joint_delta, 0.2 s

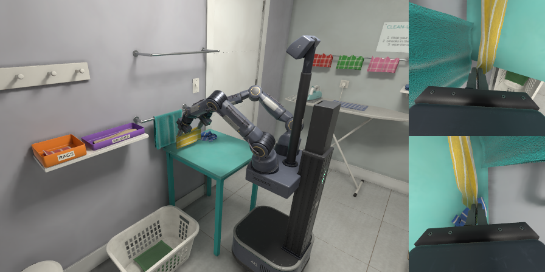R joints -20 64 17 59 -63 51 -33, 686 51 151, 54 0 -84, 84 0 54, 2. L joints 9 44 11 76 -46 32 -66, 687 252 151, 54 0 -84, -84 0 -54, 3. Torso joints 441. Base. Camera -467 1231 796, 62 -67 -40, -73 -68 1

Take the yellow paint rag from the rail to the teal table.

R501505498498499496501501 L500506497499498495502501 B500500500
